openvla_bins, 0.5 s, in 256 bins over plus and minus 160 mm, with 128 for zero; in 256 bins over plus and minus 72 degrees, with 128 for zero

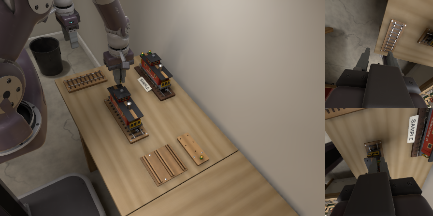R -162 -109 928, -10 66 74, 84 -34 42, 11. L -364 -269 984, -9 66 75, 61 63 -48, 51. Base. Camera 1563, 10 -66 -75

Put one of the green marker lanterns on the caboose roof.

128 129 129 127 128 128 0 128 128 128 128 128 128 138 128 128 128
